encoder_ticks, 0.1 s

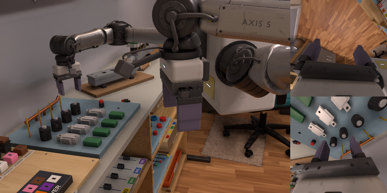R joints 89 45 -87 99 -90 93 -64, 546 -238 1065, 0 0 -100, 89 46 0, 58. L joints 31 114 -10 127 120 -95 30, 283 440 1239, 0 0 -100, 0 -100 0, 94. Torso joints 527. Base. Camera 417 943 1476, -13 -92 -37, -99 16 -5
3062,2565,1063,3169,1021,3103,1318,58,2403,3342,1939,3496,3418,964,2393,94,527,0,0,2048

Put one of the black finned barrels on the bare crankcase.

3061,2623,1039,3171,1017,3078,1353,58,2401,3342,1942,3495,3419,962,2392,94,526,0,0,2048
